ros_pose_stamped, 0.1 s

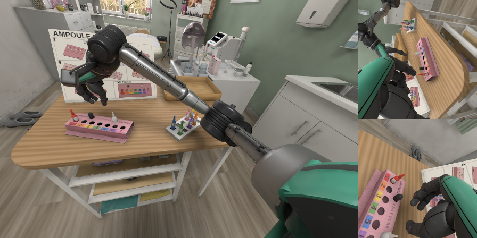R 617 -6 943, 19 -12 -98, 69 72 5, 25, tips 15 27 125, 24 66 125, 6 66 125, -10 40 66, -21 39 60. L 539 314 1007, 59 -21 -78, 32 95 -1, 61, tips 15 5 124, 15 -99 126, 6 -44 74, -10 -40 66, -21 -39 60. Base. Head -30 28. Camera 188 -45 1198, 63 -44 -65, -48 -87 12
right_pose: {position: {x: 0.6173, y: -0.0059, z: 0.9427}, orientation: {x: 0.374, y: 0.921, z: -0.020, w: 0.109}}
right_gripper: {position: 0.0246}
right_thumb: {thumb_x: 0.0150, thumb_y: 0.0267, thumb_z: 0.1248}
right_index: {index_x: 0.0236, index_y: 0.0662, index_z: 0.1252}
right_middle: {middle_x: 0.0063, middle_y: 0.0665, middle_z: 0.1251}
right_ring: {ring_x: -0.0099, ring_y: 0.0400, ring_z: 0.0658}
right_little: {little_x: -0.0210, little_y: 0.0392, little_z: 0.0597}
left_pose: {position: {x: 0.5395, y: 0.3141, z: 1.0071}, orientation: {x: 0.151, y: 0.931, z: -0.058, w: 0.327}}
left_gripper: {position: 0.0611}
left_thumb: {thumb_x: 0.0152, thumb_y: 0.0049, thumb_z: 0.1244}
left_index: {index_x: 0.0152, index_y: -0.0987, index_z: 0.1255}
left_middle: {middle_x: 0.0063, middle_y: -0.0438, middle_z: 0.0743}
left_ring: {ring_x: -0.0100, ring_y: -0.0403, ring_z: 0.0657}
left_little: {little_x: -0.0211, little_y: -0.0385, little_z: 0.0595}
base: {forward: 0.0000, left: 0.0000, turn_left: 0.000}
head: {pan: -0.520, tilt: 0.490}

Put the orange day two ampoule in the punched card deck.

right_pose: {position: {x: 0.6012, y: -0.0469, z: 0.9412}, orientation: {x: 0.452, y: 0.887, z: -0.006, w: 0.097}}
right_gripper: {position: 0.0249}
right_thumb: {thumb_x: 0.0151, thumb_y: 0.0266, thumb_z: 0.1248}
right_index: {index_x: 0.0234, index_y: 0.0655, index_z: 0.1253}
right_middle: {middle_x: 0.0063, middle_y: 0.0673, middle_z: 0.1251}
right_ring: {ring_x: -0.0100, ring_y: 0.0400, ring_z: 0.0660}
right_little: {little_x: -0.0215, little_y: 0.0392, little_z: 0.0591}
left_pose: {position: {x: 0.5396, y: 0.3142, z: 1.0078}, orientation: {x: 0.151, y: 0.931, z: -0.057, w: 0.327}}
left_gripper: {position: 0.0614}
left_thumb: {thumb_x: 0.0152, thumb_y: 0.0059, thumb_z: 0.1242}
left_index: {index_x: 0.0148, index_y: -0.0988, index_z: 0.1255}
left_middle: {middle_x: 0.0063, middle_y: -0.0435, middle_z: 0.0737}
left_ring: {ring_x: -0.0101, ring_y: -0.0403, ring_z: 0.0657}
left_little: {little_x: -0.0207, little_y: -0.0386, little_z: 0.0597}
base: {forward: 0.0000, left: 0.0001, turn_left: 0.000}
